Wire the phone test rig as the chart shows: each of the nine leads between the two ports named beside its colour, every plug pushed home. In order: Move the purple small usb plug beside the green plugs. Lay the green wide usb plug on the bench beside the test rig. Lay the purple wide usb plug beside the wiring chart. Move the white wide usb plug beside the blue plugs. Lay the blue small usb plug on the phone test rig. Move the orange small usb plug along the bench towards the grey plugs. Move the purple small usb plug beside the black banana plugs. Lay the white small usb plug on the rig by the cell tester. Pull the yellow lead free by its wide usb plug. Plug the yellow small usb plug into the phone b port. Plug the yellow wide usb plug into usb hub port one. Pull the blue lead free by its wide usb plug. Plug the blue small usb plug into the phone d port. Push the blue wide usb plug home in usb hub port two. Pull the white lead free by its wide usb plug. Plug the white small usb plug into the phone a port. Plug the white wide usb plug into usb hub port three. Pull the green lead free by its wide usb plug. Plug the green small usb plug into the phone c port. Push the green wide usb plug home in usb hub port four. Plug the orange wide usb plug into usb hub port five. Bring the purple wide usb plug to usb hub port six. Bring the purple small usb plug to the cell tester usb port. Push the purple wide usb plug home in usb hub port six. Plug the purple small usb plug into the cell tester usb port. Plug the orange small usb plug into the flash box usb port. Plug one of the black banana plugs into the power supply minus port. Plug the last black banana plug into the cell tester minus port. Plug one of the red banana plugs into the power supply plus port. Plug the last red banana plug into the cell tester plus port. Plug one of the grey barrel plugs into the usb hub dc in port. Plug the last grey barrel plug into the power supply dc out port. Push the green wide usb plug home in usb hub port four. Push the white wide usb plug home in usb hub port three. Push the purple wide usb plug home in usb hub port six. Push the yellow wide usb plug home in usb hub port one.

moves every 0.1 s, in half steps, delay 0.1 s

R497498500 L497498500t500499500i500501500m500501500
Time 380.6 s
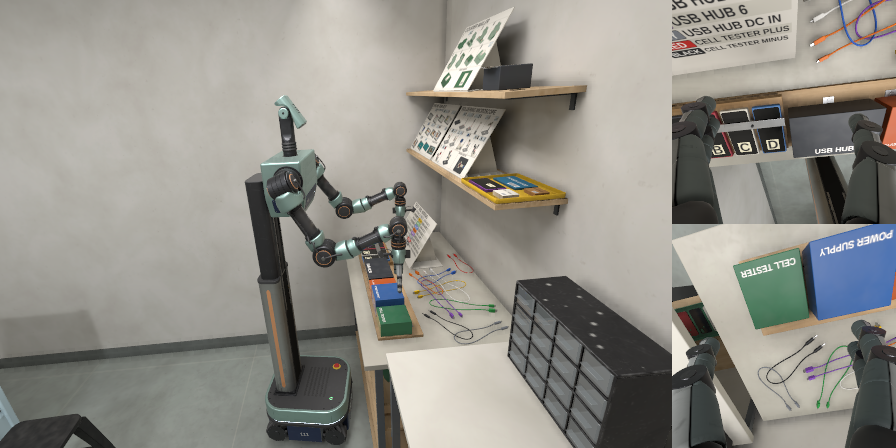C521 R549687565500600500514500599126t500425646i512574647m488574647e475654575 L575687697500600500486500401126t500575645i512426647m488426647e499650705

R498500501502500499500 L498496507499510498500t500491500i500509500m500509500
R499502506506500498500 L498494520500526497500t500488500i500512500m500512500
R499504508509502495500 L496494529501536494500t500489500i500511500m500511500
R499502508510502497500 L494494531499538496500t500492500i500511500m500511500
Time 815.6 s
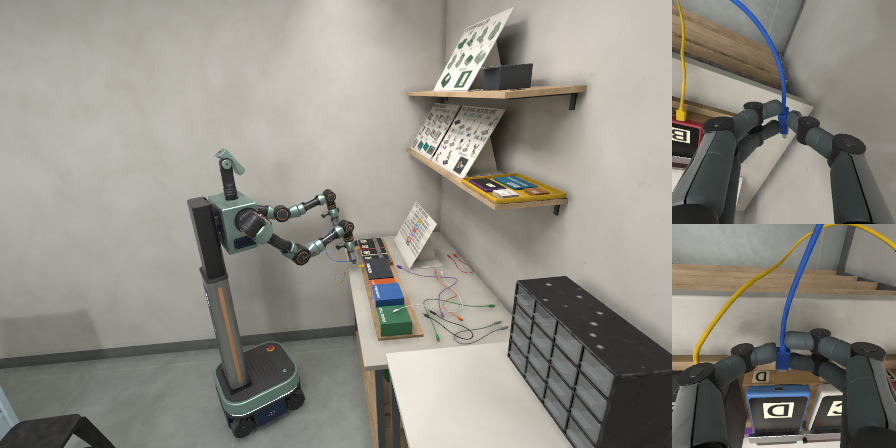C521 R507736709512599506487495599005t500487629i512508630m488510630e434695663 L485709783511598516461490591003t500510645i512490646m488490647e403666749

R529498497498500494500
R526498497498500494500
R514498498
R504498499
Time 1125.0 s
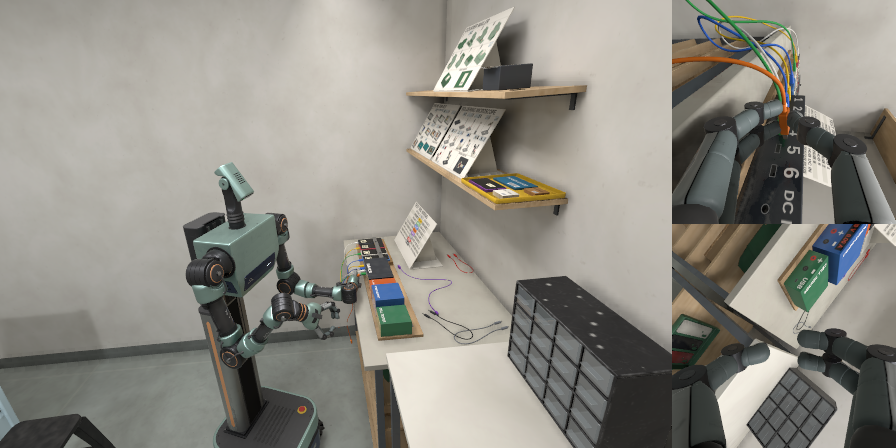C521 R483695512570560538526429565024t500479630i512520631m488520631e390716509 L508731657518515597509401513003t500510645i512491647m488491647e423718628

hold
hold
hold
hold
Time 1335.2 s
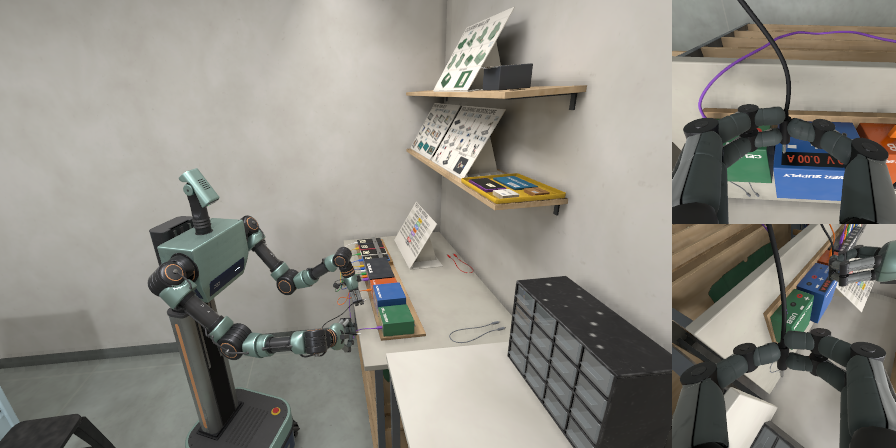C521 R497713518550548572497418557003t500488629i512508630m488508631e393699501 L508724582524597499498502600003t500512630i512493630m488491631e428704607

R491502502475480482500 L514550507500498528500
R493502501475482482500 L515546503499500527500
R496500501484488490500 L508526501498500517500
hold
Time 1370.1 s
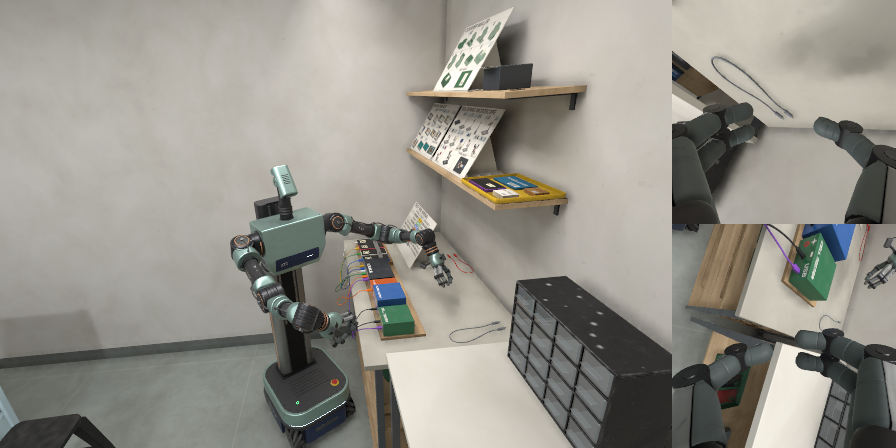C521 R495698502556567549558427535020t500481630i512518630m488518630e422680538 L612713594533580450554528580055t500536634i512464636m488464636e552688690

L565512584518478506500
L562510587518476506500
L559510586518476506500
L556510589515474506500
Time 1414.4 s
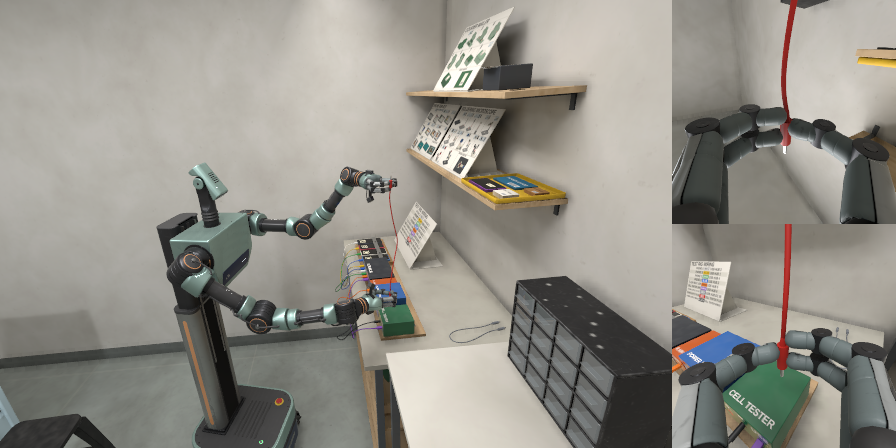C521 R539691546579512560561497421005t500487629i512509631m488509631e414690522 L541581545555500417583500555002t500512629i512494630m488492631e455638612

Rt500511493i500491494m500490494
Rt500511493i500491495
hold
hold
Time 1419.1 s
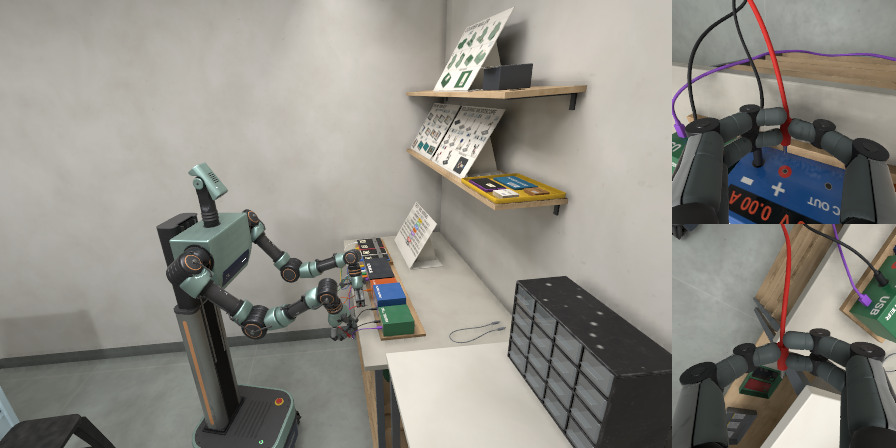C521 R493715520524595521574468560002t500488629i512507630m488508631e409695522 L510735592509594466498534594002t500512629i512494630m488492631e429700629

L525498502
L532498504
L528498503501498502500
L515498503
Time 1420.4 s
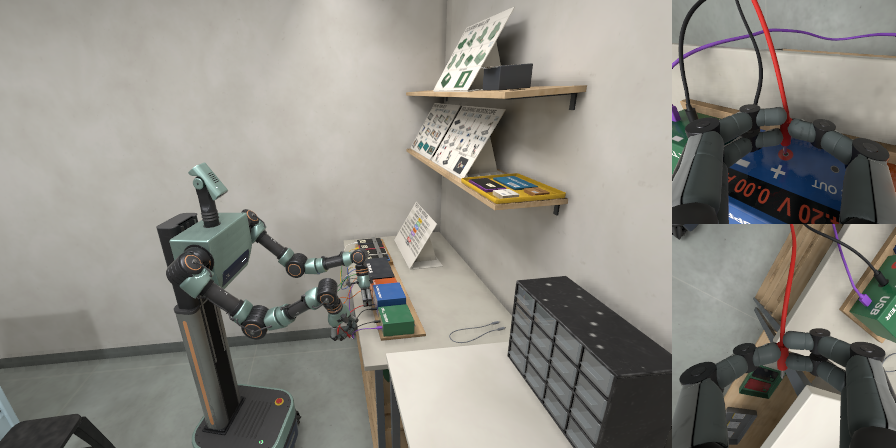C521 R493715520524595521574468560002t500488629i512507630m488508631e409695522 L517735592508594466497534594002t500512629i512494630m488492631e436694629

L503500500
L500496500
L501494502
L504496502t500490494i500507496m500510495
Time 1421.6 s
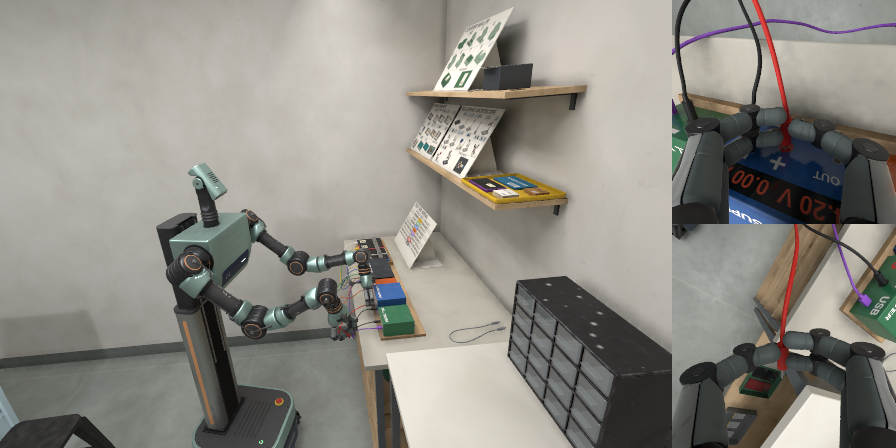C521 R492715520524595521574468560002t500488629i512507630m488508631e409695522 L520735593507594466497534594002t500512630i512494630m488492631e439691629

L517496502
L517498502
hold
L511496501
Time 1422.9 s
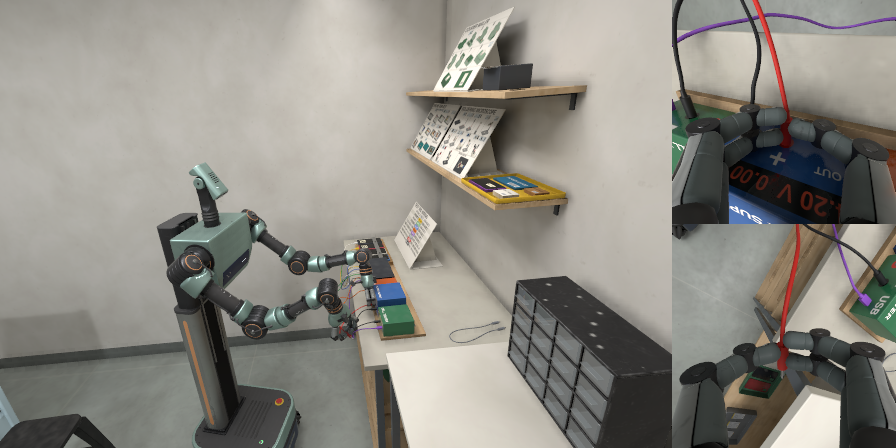C521 R493715520524595521574468560002t500488629i512507630m488508631e409695522 L522735593508594466497534594002t500513630i512494630m488492631e439691629

Lt500489493
R497496500499498498500 L496498501t500493495i500503497m500505496
R500494500 L497498500499500498500t500500498i500495499m500497498
R500494500 L497496500t500506500i500489500m500491499
R500494500 L498490501t500507501i500489501m500490500
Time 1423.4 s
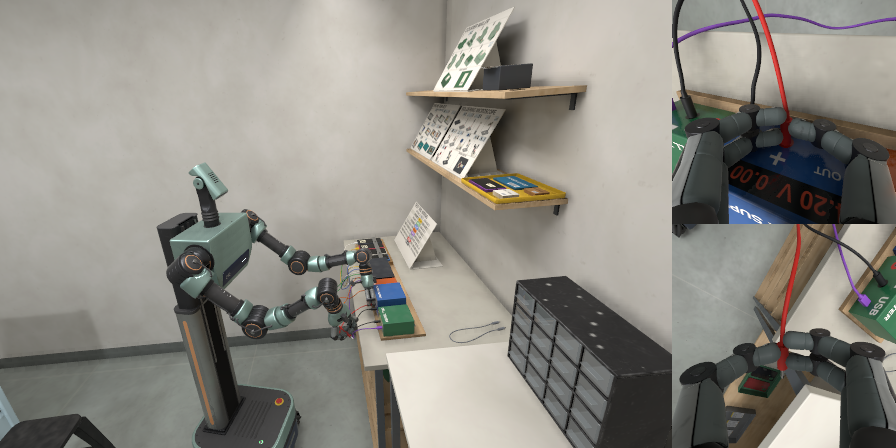C521 R493715520524595521573468561002t500488629i512507630m488508631e409695522 L522735593508594466497535594003t500513630i512493630m488492631e439691629

R500494500 L497480505t500506500
R503494500499500498500 L495470509t500502500
R503494500 L492460512i500499500m500499500
R500494500 L490448513t500499500
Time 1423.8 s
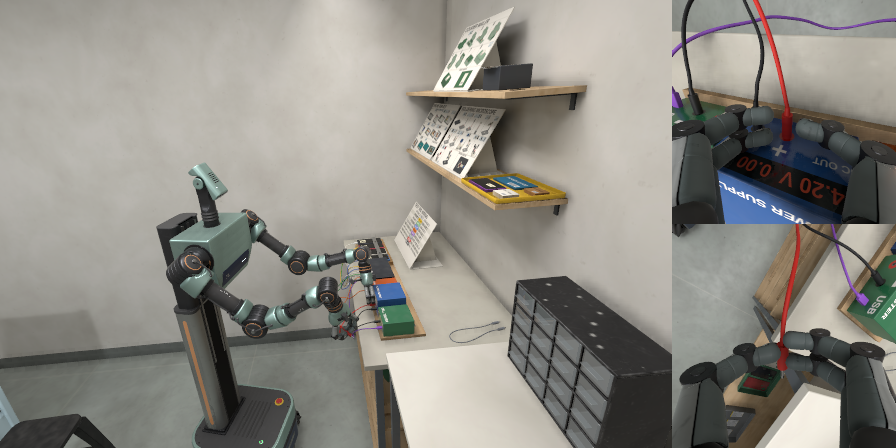C521 R493714520524595520573468561002t500488629i512507630m488508631e409694522 L521732594508593465498535594020t500519630i512483631m488482631e439691630

R500494500500500497500 L486434509
R500494500 L486420499500500497500
R500494500499498498500 L499406490498500488500
R502494499 L521404485495500478500
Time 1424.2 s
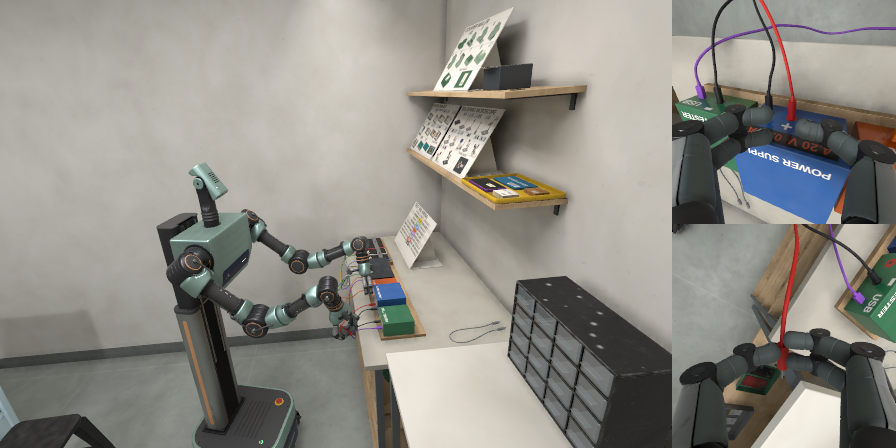C521 R494713520525595520572468561002t500488629i512507630m488508631e410694522 L519718595509593465498535594019t500519630i512483631m488482631e440690631

R502494499 L551424489493494472500
R500496500 L569454495490490472500
L550478500492492481500
L518492503
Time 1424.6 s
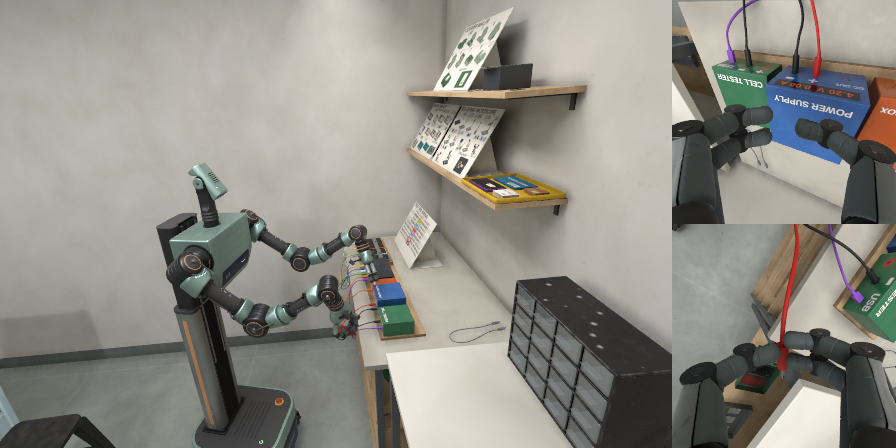C521 R495712520525595520572468562002t500488629i512507630m488508631e410693522 L529703593527588462501540592019t500519630i512483631m488482631e443686630

R498496501
R497496500
hold
hold
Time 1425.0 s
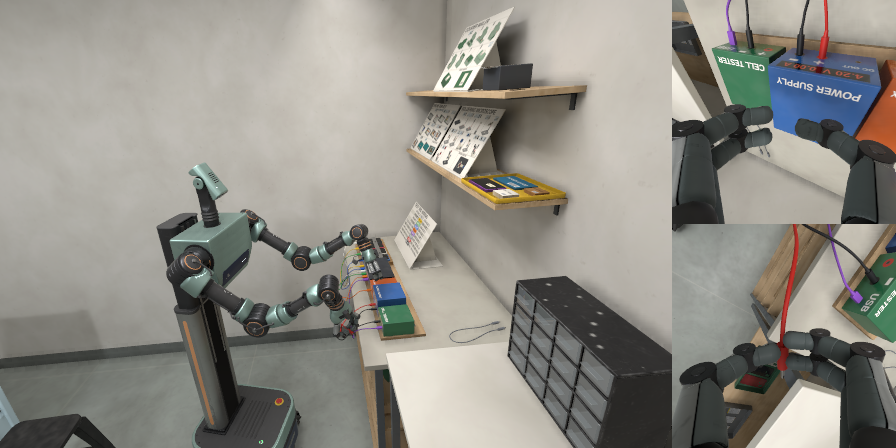C521 R495712520525595520572468562002t500488629i512507630m488508631e411693522 L532702593530587461501541591019t500519630i512483631m488482631e443686631

hold
R496498498
hold
hold
hold
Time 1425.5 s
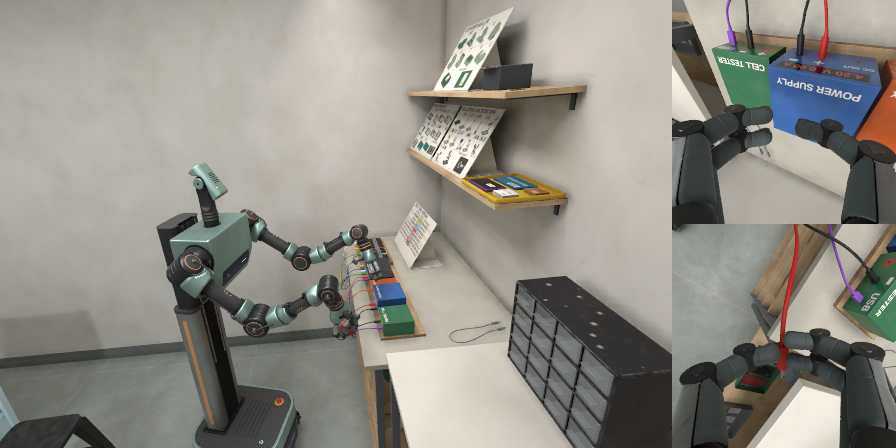C521 R495712519525595520572468562002t500488629i512507630m488508631e410694522 L532702593531587461501541591019t500519630i512483631m488482631e443686631

B500502504
B498508514
B497517529
R498496507499500498500 B495526544
L497498513497500500500 B493533557
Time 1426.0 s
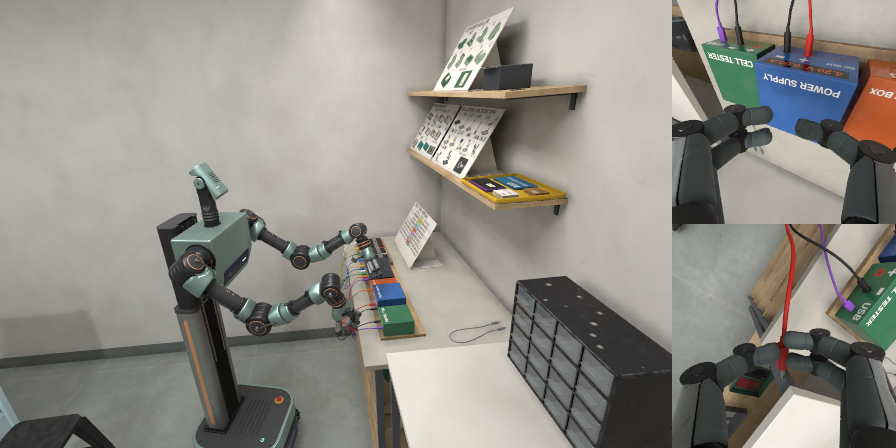C521 R497713527525595522569467564002t500488629i512507630m488508631e413694527 L531702602532587463497540591019t500519630i512483631m488482631e442686637

B492539566
B491543572
B490544575
B490542573
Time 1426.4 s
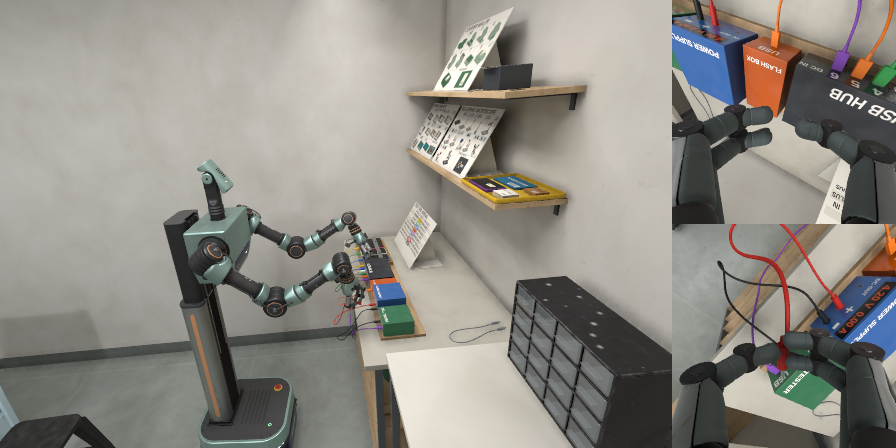C521 R506712573521595525556467576002t500488629i512507630m488508631e422694556 L525702653539587468481541589019t500519630i512483631m488482631e430686670

B491539569
B493535561
B494529551
B496521537
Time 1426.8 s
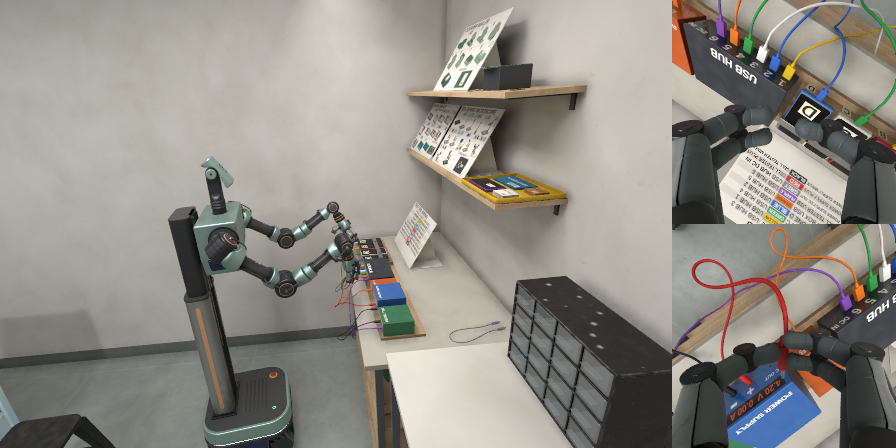C521 R504712622515595528540468586002t500488629i512507630m488508631e426694589 L507702705544586476463542583019t500519630i512483631m488482631e411686702

B497513523
hold
hold
hold
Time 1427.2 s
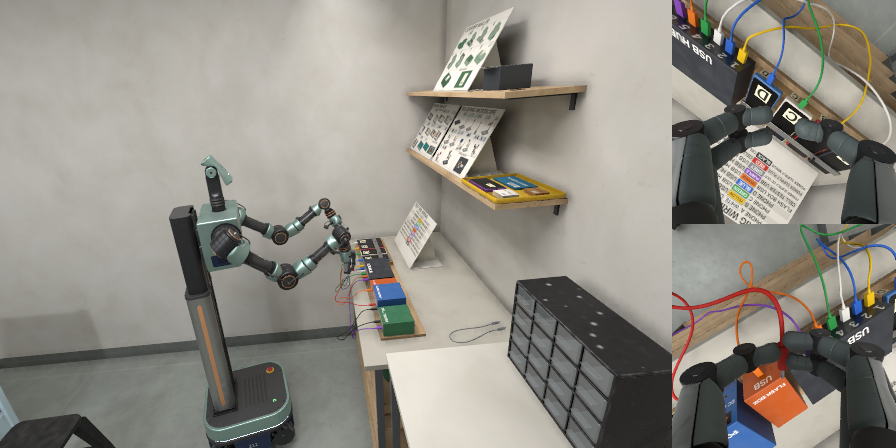C521 R501712640513595529533468589002t500488629i512507630m488508631e426694601 L498702723546586479457542580019t500519630i512483631m488482631e403686712

hold
hold
hold
hold
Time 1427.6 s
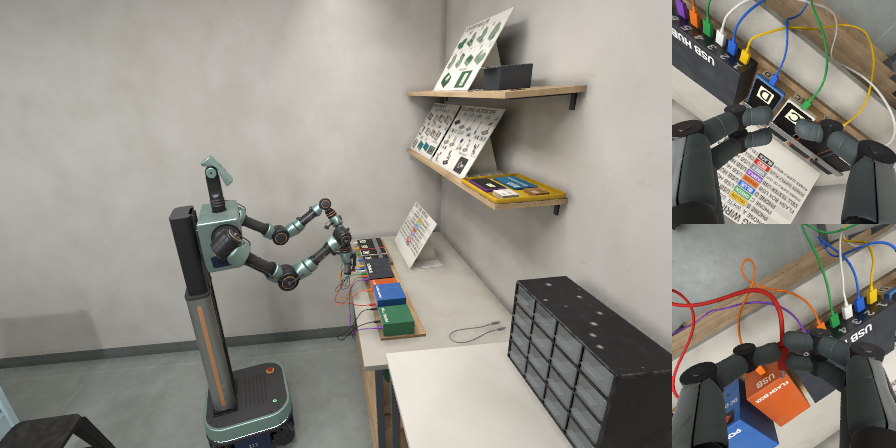C521 R502712639513595530533467589002t500488629i512507630m488508631e426694600 L499702721546587480457541580019t500519630i512483631m488482631e403686712

hold
hold
hold
hold
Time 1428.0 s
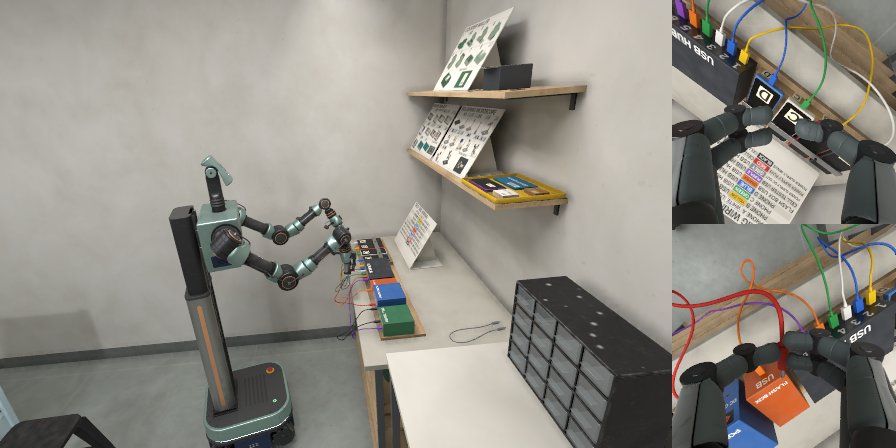C521 R502712639513595530533467589002t500488629i512507630m488508631e426694601 L499702721546587480457541580019t500519630i512483631m488482631e403686712

hold
hold
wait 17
R498500494499500498500
R500514466488494495500
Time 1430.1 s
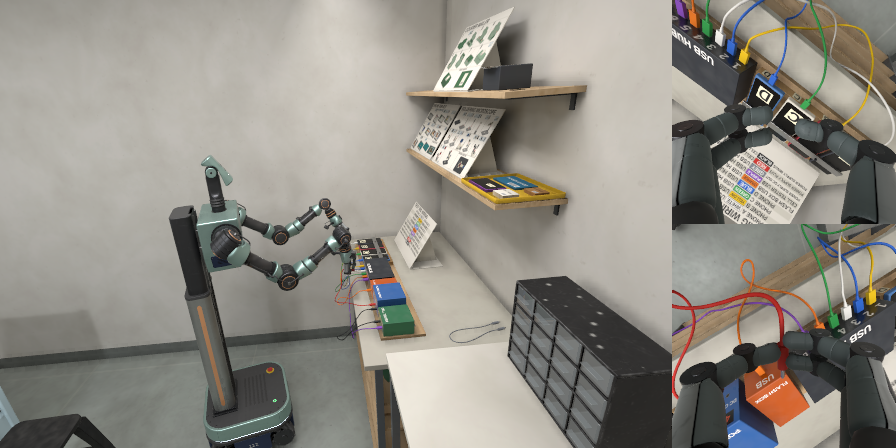C521 R502712639513595530533467589002t500488629i512507630m488508631e426694601 L499702722546587480457541580019t500519630i512483631m488482631e403686712

R504528436475490492500
R507526418471486490500
R508520410470484489500
R508508410470484489500
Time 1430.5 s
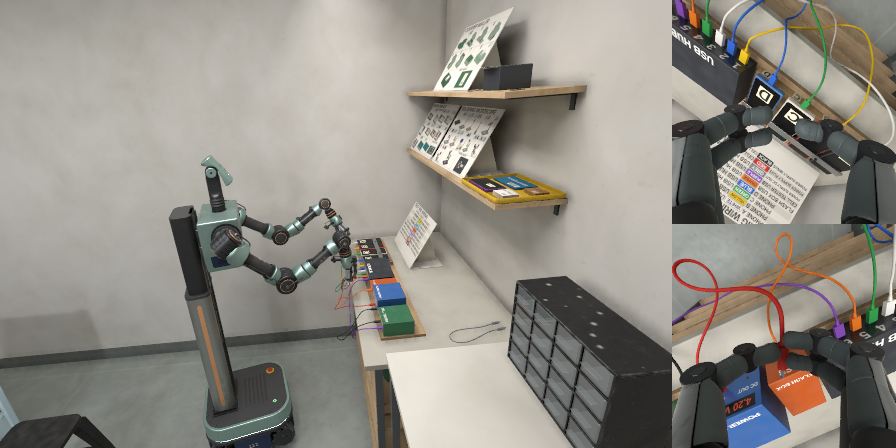C521 R503717625517597515524481595002t500488629i512507630m488508631e425696597 L499702722546587480457541580019t500519630i512483631m488482631e403686712

R511500407471482487500
R513492406471480487500
R514490405473480489500
R516492401472478495500
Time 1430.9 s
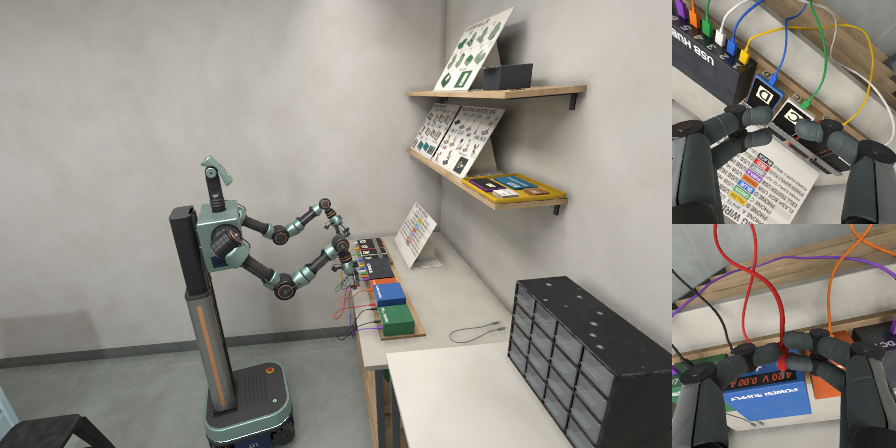C521 R506717606525597498510499600002t500488629i512507630m488508631e424699589 L499702721546587480457541580019t500519630i512483631m488482631e403686712

R516498401470480499500
R513508400470482504500
R507522406472486510500
R501534408473490517500
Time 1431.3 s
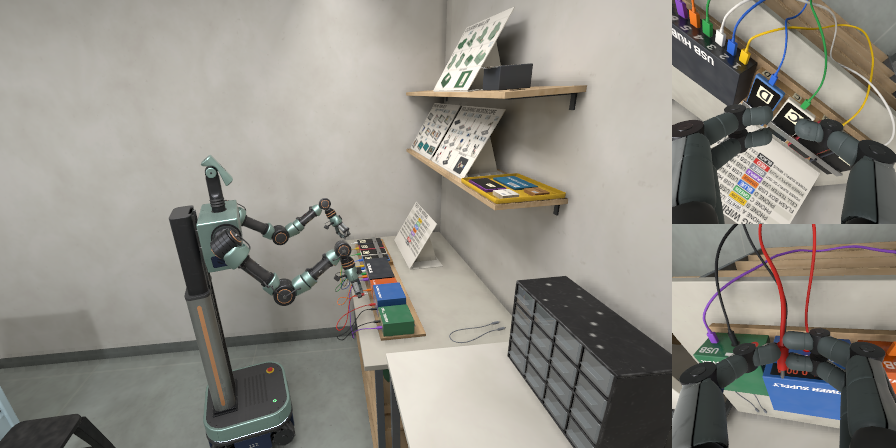C521 R510718585526595482495520598002t500488629i512507630m488508631e426699579 L499702721546587480457541580019t500519630i512483631m488482631e403686712

R498544416475492520500
R501548442482496515500
R505550472
R509548495497500503500
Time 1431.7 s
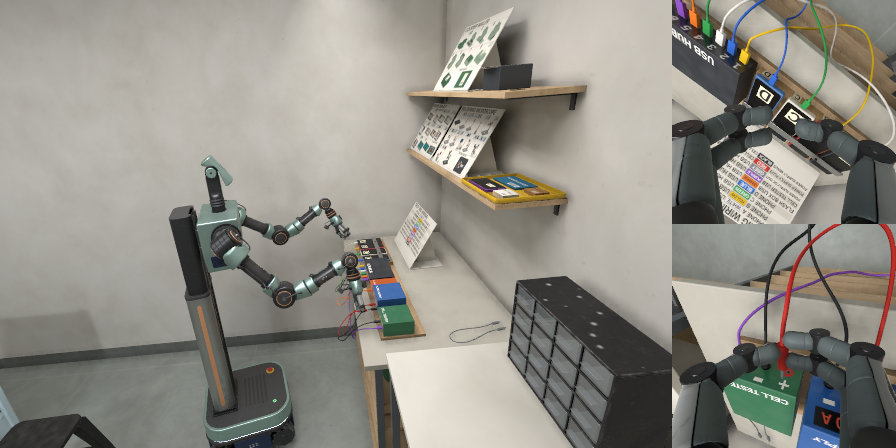C521 R510728569515594469488533594002t500488629i512507630m488508631e427698572 L499702721546587480457541580019t500519630i512483631m488482631e403686712

R510546499
R507526502
R500508500
hold
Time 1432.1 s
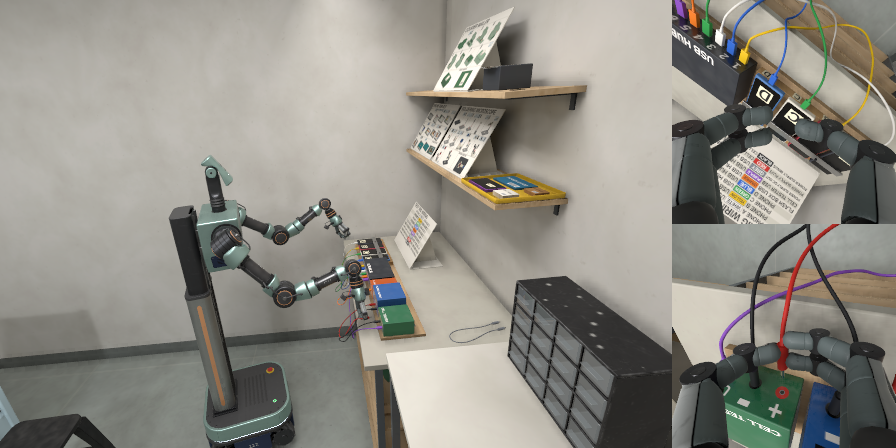C521 R512736569514594468487534593002t500488629i512507630m488508631e427698573 L499702721546587480457541580019t500519630i512483631m488482631e403686712

hold
hold
R500498500
R506498501
R517496502500502503500
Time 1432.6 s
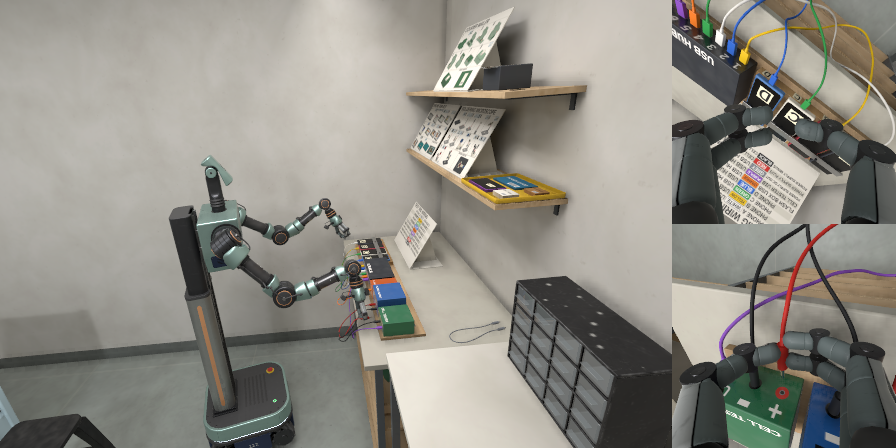C521 R512736569515594468488534593002t500488629i512507630m488508631e427699573 L499702721546587480457541580019t500519630i512483631m488482631e403686712

R525496502499504506500
R527494504499504508500
R518496503499504506500
R508496501
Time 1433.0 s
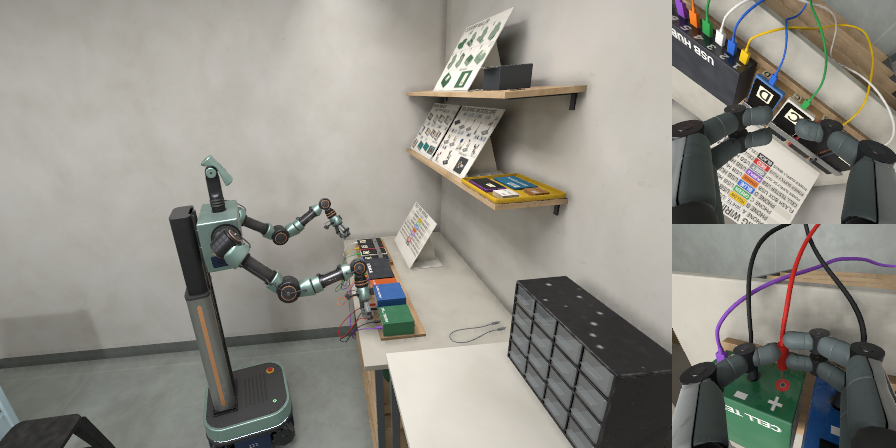C521 R517736569510594467488534593002t500488629i512507630m488508631e433693575 L499702721546587480457541580019t500519630i512483631m488482631e403686712

hold
R497496500
hold
hold
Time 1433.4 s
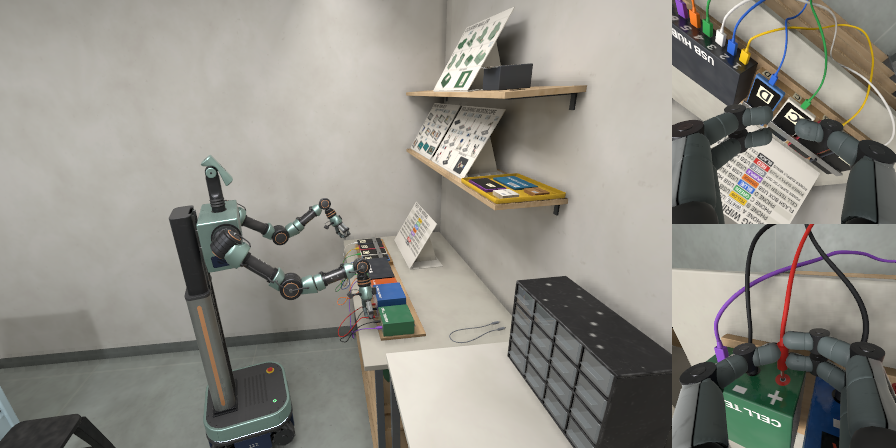C521 R518736570509594467489534594002t500488629i512507630m488508631e434691576 L499702721546587480457541580019t500519630i512483631m488482631e403686712

hold
R497498503
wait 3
R499498498
R502496499498500501500
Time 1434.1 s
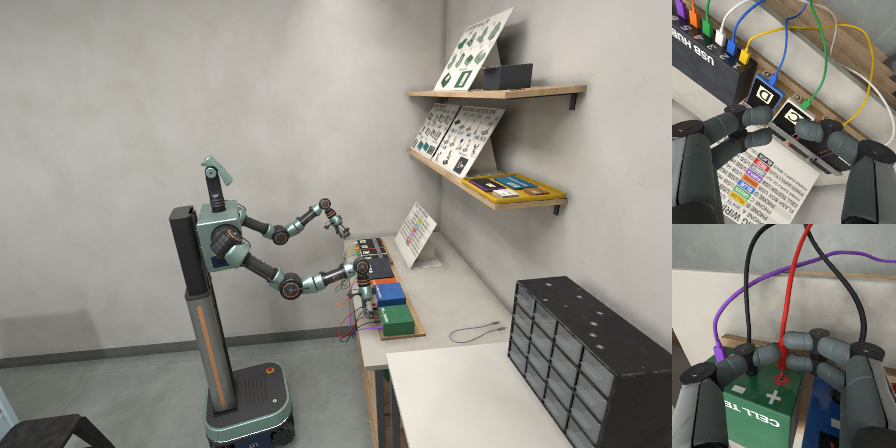C521 R518736570509594467489534594002t500488629i512507630m488508631e434691576 L499702721546587480457541580019t500519630i512483631m488482631e403686712

R503496497
R504498499
R503500500
R503500500
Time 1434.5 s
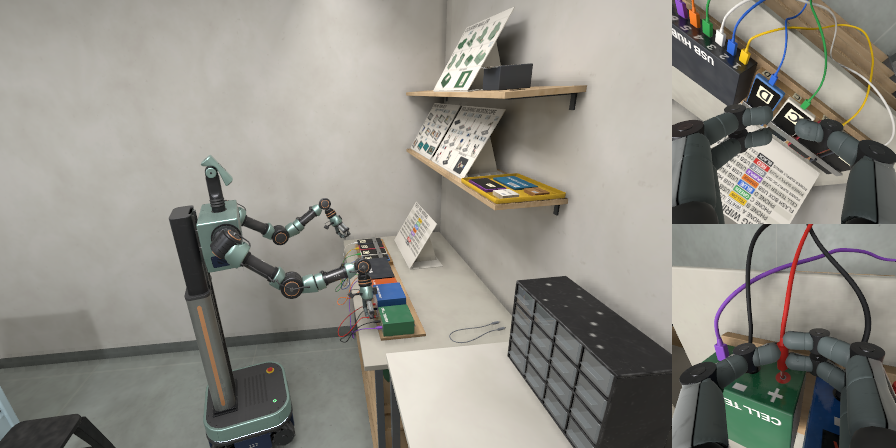C521 R519736570509594467489534593002t500488629i512507630m488508631e435690576 L499702721546587480457541580019t500519630i512483631m488482631e403686712

R503498500
R503496500
R506496501500500500500
R508498501
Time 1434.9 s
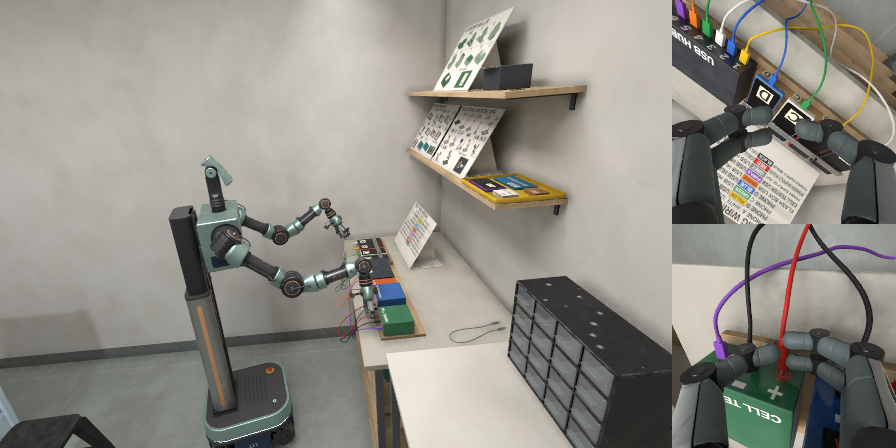C521 R520735570508594467489534593002t500488629i512507630m488509631e436689577 L499702721546587480457541580019t500519630i512483631m488482631e403686712

R511498501
R511498501
hold
hold
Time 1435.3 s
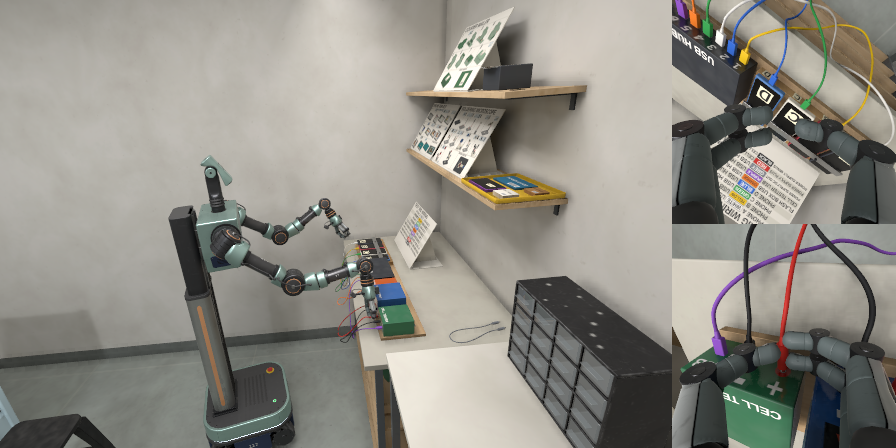C521 R521735570508594467488534593002t500488629i512507630m488508631e438687577 L498702721546587480457541580019t500519630i512483631m488482631e403686712

R508496501
R514494501
R517496502
R517498502
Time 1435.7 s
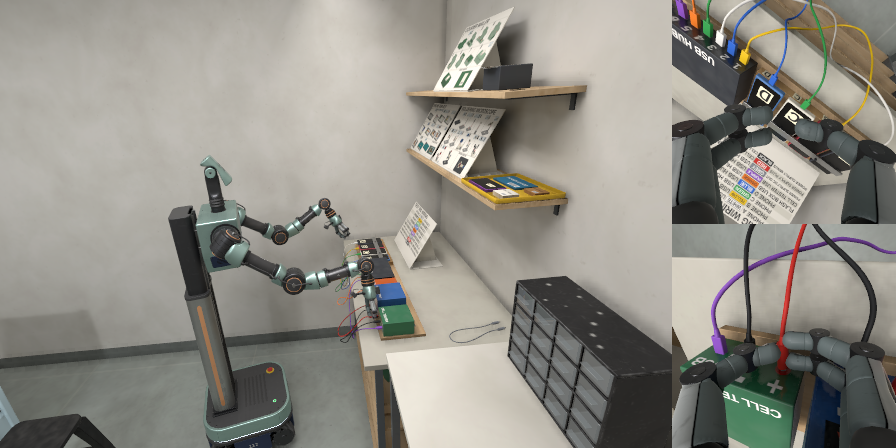C521 R522735570508594467488534593002t500488629i512507630m488509631e439686577 L498702721546586480457541580019t500519630i512483631m488482631e403686712

hold
hold
R508496501
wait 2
R500498500
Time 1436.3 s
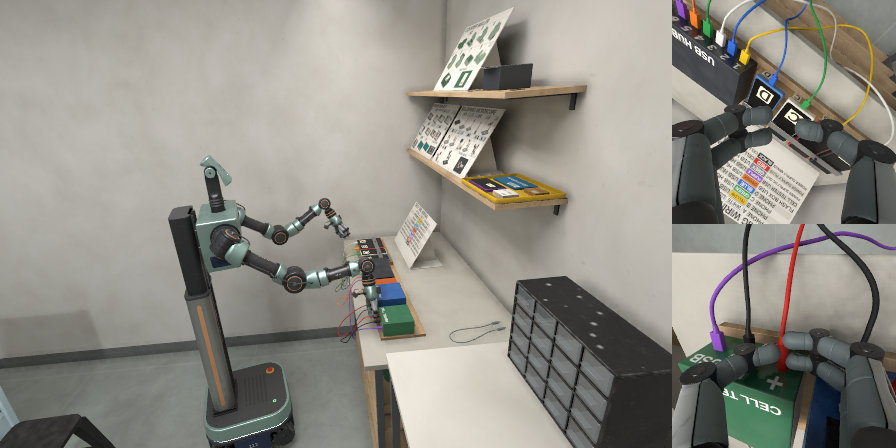C521 R523735570508594467488533593002t500488629i512507630m488509631e440685578 L498702721546586480457541580019t500519630i512483631m488482631e403686712

R493498501
R492500499
hold
hold
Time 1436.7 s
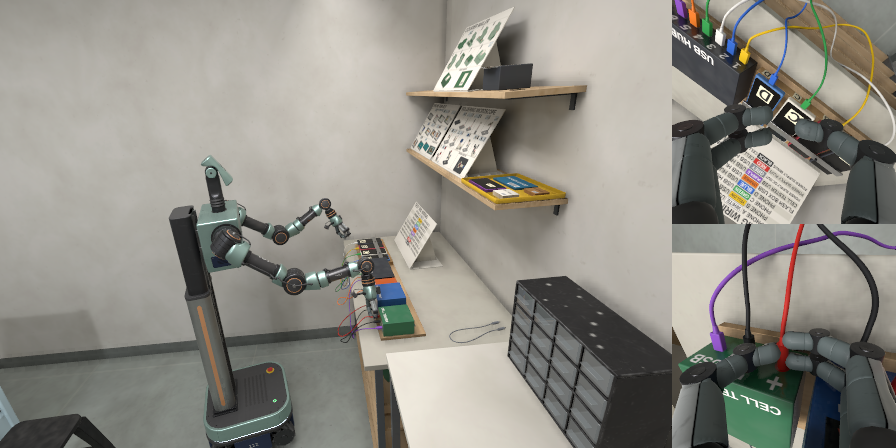C521 R523735570509594467489533594002t500488629i512507630m488508631e438687577 L499702721546587480457541580019t500519630i512483631m488482631e403686712

R496498501t500511493i500492496 L479498512496500498500t500501500i500499500
R497496500t500507495i500496497m500494496 L462498524492502496500m500499500
R498494501t500499499i500504500m500503499 L452500532492502496500
R497492503t500494500i500510501m500508500 L454500533492502496500
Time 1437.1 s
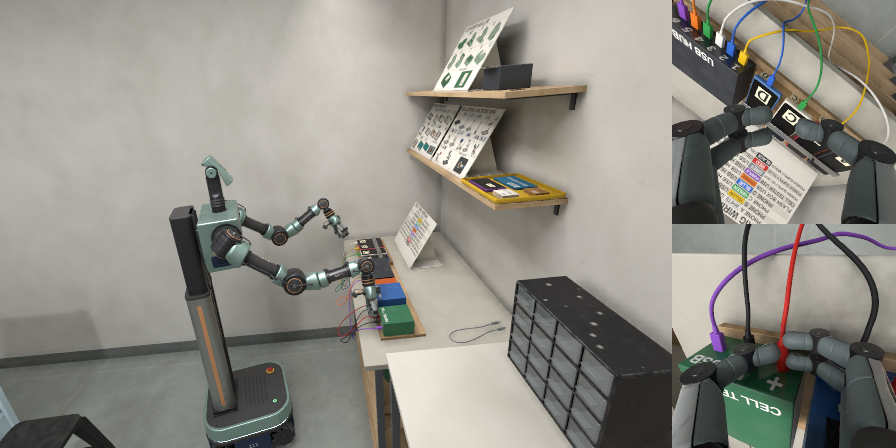C521 R523735570509594468488533594002t500488629i512507630m488509631e438686577 L495702724547585477458544579020t500519630i512482631m488482631e400688715

R497484505t500493501i500510501m500509500 L457500530492500496500
R495476507t500494501m500509501 L457500530495500497500
R495462512i500503500m500507500 L456500531497500497500
R492452512t500499500m500502500 L457498530497502497500
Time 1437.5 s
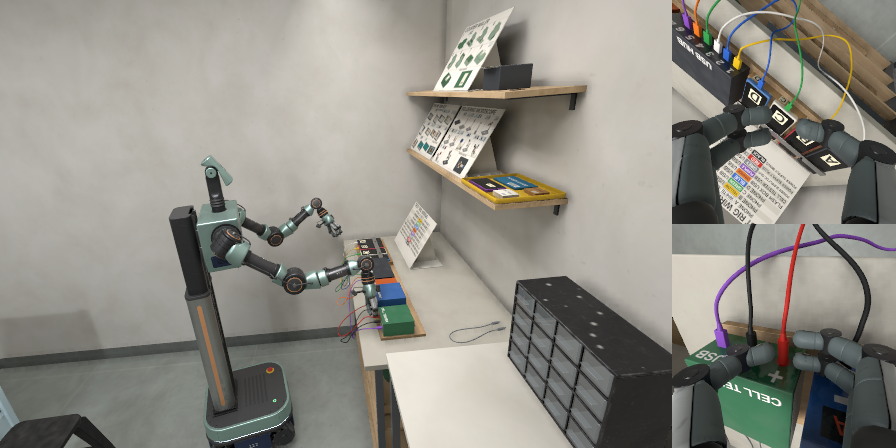C521 R522733571509594467488534593018t500482630i512517631m488517631e439686578 L486702730549583473459549577021t500519630i512482631m488481631e391692724

R485438507m500499500 L455498530497500497500
R479434499503498500500m500498500 L456500529500500497500
R477454491512496495500 L456500529
R474484485524494491500 L458498527
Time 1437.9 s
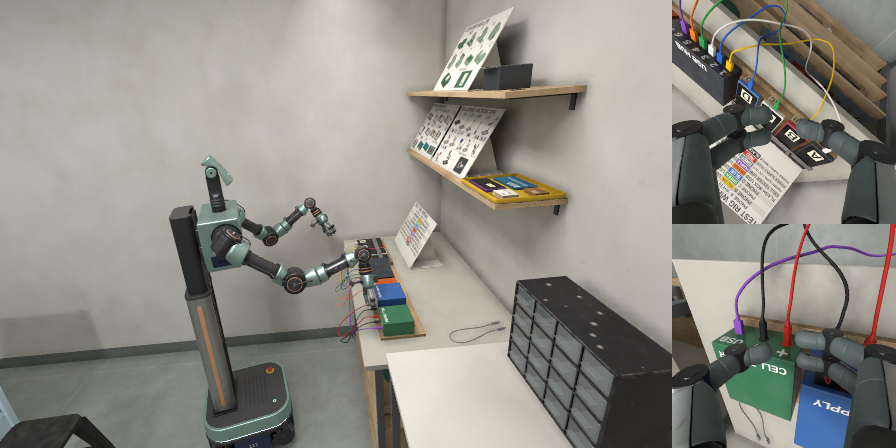C521 R520721573509594468488533594020t500481629i512518630m488519631e438686578 L477703737551582472461550577021t500519630i512482631m488481631e382694732

R467502488531492490500 L456498526502500499500
R457504499535490489500 L456500526503500497500
R446504516536492491500 L455500527504500499500
R435504531536496493500 L455500527504502502500
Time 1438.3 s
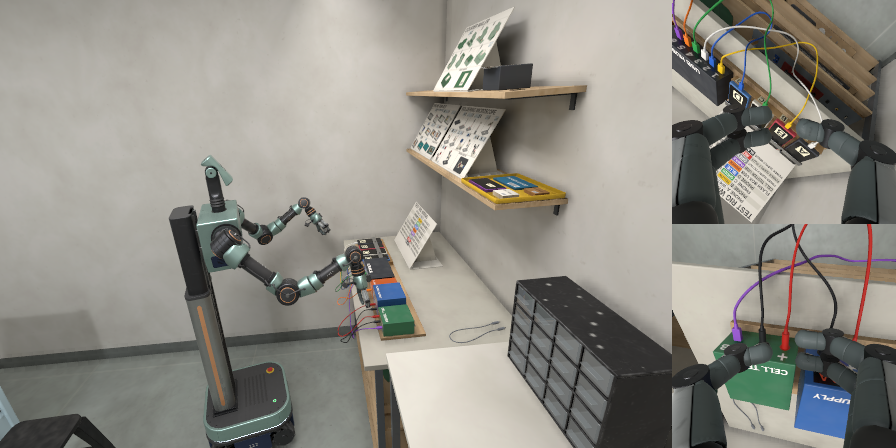C521 R514720572518598488484515598020t500481630i512518630m488518630e431694565 L469703742552581474461550578021t500519630i512482631m488481631e372694739

R426502546538500499500 L455500527504502502500
R421502555539500506500 L455502527504502502500
R419500562539502512500 L455500524507500502500
R416498565537504516500 L455500524508500504500
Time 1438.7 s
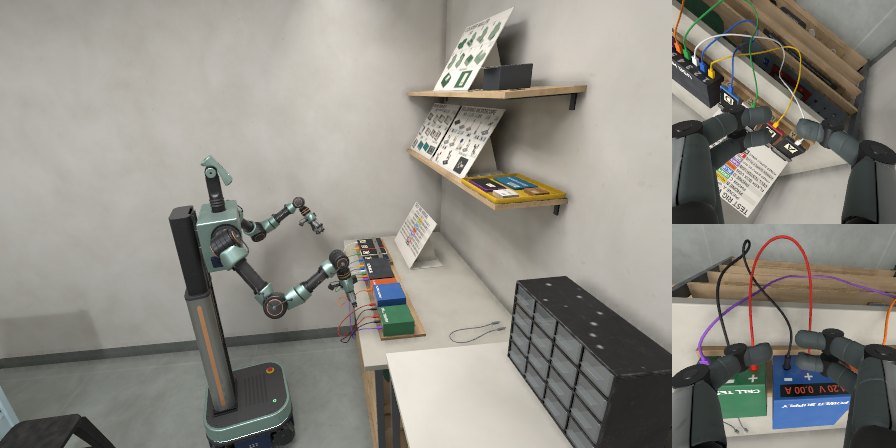C521 R499720581520597514483490598020t500481630i512518630m488518630e420700552 L460703748551583476462547580021t500519630i512482631m488481631e361691747

R416494565534504519500 L455500524507502505500
R418492563534502522500 L455500524505502506500
R416486562532502526500 L456500526508502506500
R415482560530502527500 L456500526508502506500
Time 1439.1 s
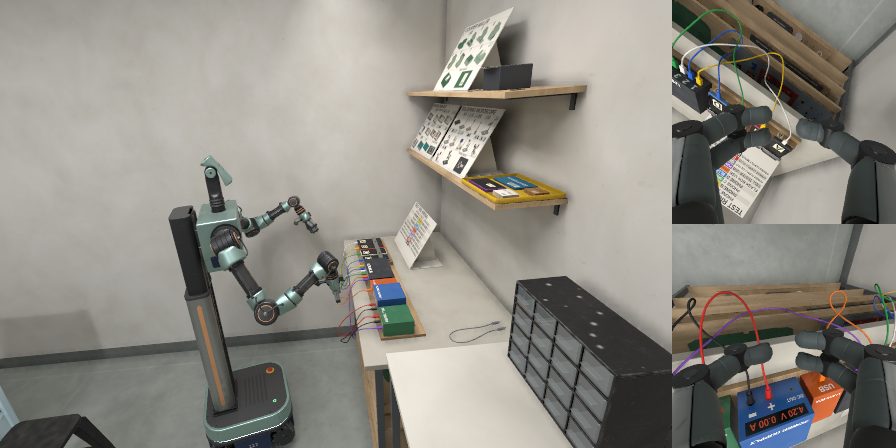C521 R482719595508593537488464593020t500481630i512518630m488518630e412703547 L450704754548586480461541582021t500519630i512482631m488481631e351686754

R416478559529498528500 L455498524509502508500
R417472556529496528500 L454496526508502509500
R417466553526494528500 L455496524509502511500
R413462552526492528500 L456498526509502511500
